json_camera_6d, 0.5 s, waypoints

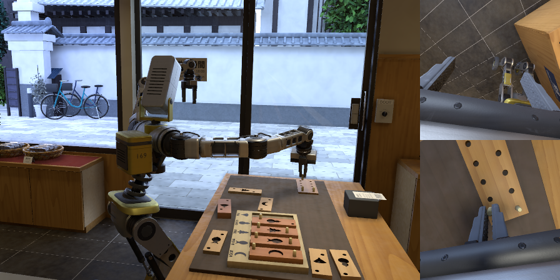R 431 160 1716, 8 89 45, 94 8 -32, 9. L -124 -230 2172, -2 98 19, 55 17 -82, 110. Base. Camera 1403, 2 -98 -19
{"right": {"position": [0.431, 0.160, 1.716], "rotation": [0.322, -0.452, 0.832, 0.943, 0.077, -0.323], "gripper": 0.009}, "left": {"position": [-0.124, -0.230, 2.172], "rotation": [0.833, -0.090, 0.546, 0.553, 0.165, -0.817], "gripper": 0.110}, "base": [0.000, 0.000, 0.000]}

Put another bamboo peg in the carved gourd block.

{"right": {"position": [0.376, 0.176, 1.536], "rotation": [0.322, -0.451, 0.832, 0.943, 0.080, -0.322], "gripper": 0.000}, "left": {"position": [-0.124, -0.230, 2.171], "rotation": [0.833, -0.090, 0.546, 0.553, 0.165, -0.817], "gripper": 0.110}, "base": [0.000, 0.000, 0.000]}
